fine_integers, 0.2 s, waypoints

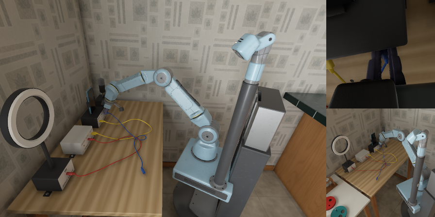R 722 134 48, 37 11 -92, 44 -89 7, 11. Base. Camera -25 825 631, 37 -79 -49, -89 -45 5
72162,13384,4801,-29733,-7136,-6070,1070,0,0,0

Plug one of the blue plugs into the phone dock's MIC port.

72791,13635,4789,-29618,-7209,-6489,0,7,-8,-1
